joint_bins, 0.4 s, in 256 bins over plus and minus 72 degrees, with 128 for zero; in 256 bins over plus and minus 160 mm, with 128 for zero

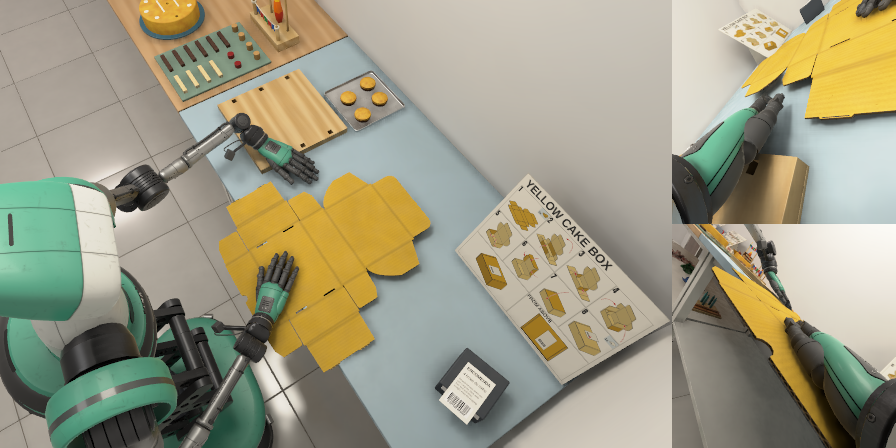R joints -5 19 -31 111 37 -21 -34, 409 31 702, 41 37 -83, 55 63 55, 29, tips 54 104 74, 27 143 97, 4 153 102, -18 145 97, -40 123 85. L joints 39 29 2 55 75 -76 -78, 591 341 728, 14 -23 -96, -57 78 -27, 29, tips 55 -104 74, 27 -143 96, 4 -153 103, -18 -145 98, -39 -121 88. Torso joints 209. Base. Camera 330 -482 1965, 22 43 -88, 88 -47 -1

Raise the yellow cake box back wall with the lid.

135 136 117 120 133 152 121 78 128 128 129 128 128 128 128 128 128 128 128 128 128 128 128 131 128 127 123 128 128 125 74 128 128 128 128 128 128 128 130 129 128 128 128 129 130 130 128 128 128 128
